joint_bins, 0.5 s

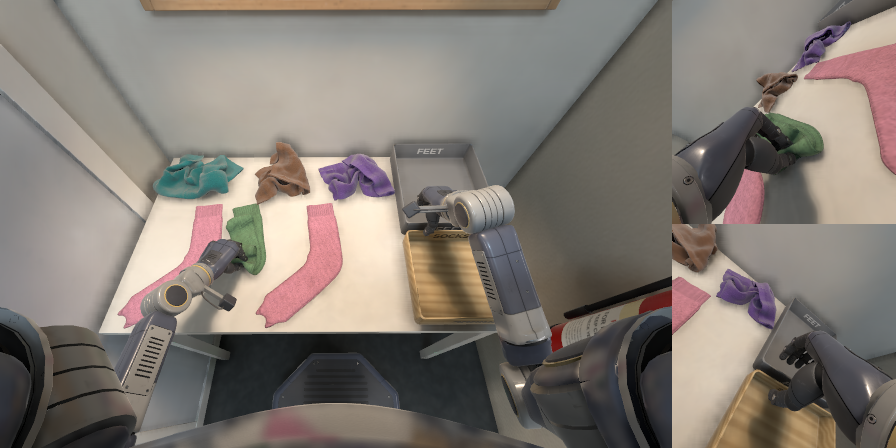R joints 69 23 -76 112 14 -80 15, 465 -219 944, 0 0 -100, 100 1 0, 50, tips 15 14 125, 21 79 126, 4 79 125, -13 80 122, -27 82 110. L joints -46 -31 48 98 60 -29 -45, 412 258 824, 30 -9 -95, -90 29 -31, 5, tips 15 -33 126, 21 -52 126, 4 -54 127, -13 -48 122, -28 -49 110. Torso joints 662. Base. Head 0 58. Camera 101 0 1509, 53 0 -85, 0 -100 0

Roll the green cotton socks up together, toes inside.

127 129 128 127 128 128 128 133 128 128 128 128 128 128 128 128 128 128 128 128 128 128 128 126 131 129 124 128 129 126 0 128 128 128 128 128 128 128 128 128 128 128 128 128 128 128 128 128 128 128 128 128
